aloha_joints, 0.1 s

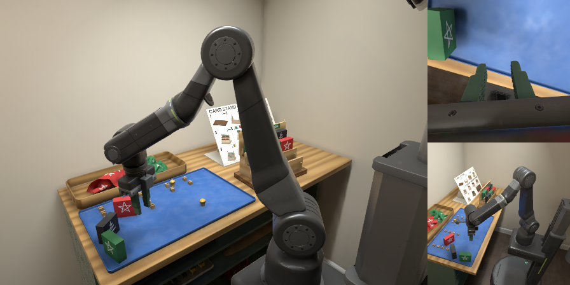R joints -42 29 92 -2 59 17, 442 245 131, 1 -3 -100, 43 -90 3, 31. Torso joints 403. Base. Camera -268 495 618, 75 -56 -36, -60 -80 -2
[-0.728, 0.512, 1.605, -0.034, 1.035, 0.304, 0.29, 0.403, 0.000, 0.000, 0.000]

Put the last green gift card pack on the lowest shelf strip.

[-0.818, 0.588, 1.507, -0.009, 1.052, 0.498, 0.29, 0.403, 0.000, 0.000, 0.000]
